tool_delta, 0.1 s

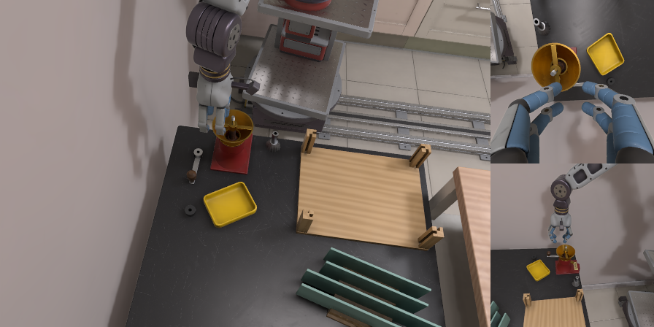R -26 730 565, 0 100 0, -14 0 -99, 30, tips 18 -23 147, 18 23 147, -18 23 146, -18 -23 147. Base. Camera 929, 5 85 52, 100 -6 0

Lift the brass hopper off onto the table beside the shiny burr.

R529475499500500498501t500500500i500501500m500500500r500500500
